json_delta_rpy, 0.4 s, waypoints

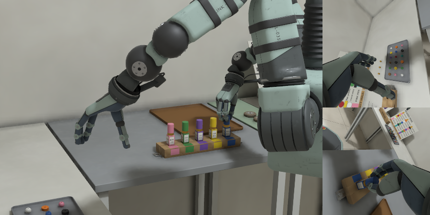R 367 -449 895, -1 0 -100, 31 95 0, 14, tips 13 26 104, 19 52 104, 5 54 105, -9 35 47. L 433 287 1053, 0 0 -100, -100 0 0, 81, tips 13 10 103, 18 -89 104, 3 -89 105, -11 -90 102. Base. Camera -79 1223 1444, 36 -89 -29, -92 -38 0

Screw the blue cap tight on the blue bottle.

{"right": {"position": {"x": 0.2, "y": 0.2, "z": 0.4}, "rotation": {"roll": -0.2, "pitch": -0.1, "yaw": -49.0}, "grip": 0.00, "thumb": {"thumb_x": 1.0, "thumb_y": 14.5, "thumb_z": -4.5}, "index": {"index_x": 0.0, "index_y": -4.5, "index_z": -1.0}, "middle": {"middle_x": 0.0, "middle_y": -8.5, "middle_z": -4.0}, "ring": {"ring_x": 0.0, "ring_y": 0.1, "ring_z": -0.3}}, "left": {"position": {"x": 0.1, "y": 0.5, "z": 0.0}, "rotation": {"roll": 0.0, "pitch": -0.1, "yaw": 0.0}}, "base": {"forward": -0.1, "left": 0.2, "turn_left": 0.0}}
